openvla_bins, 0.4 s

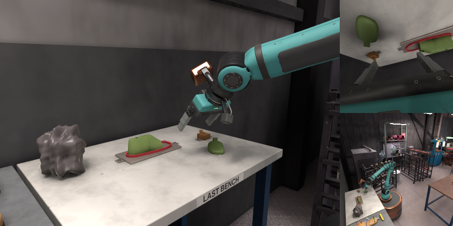R 84 34 783, -37 63 68, -83 12 -55, 107. Camera 287, -1 -98 -20

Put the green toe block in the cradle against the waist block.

147 135 127 137 183 143 249
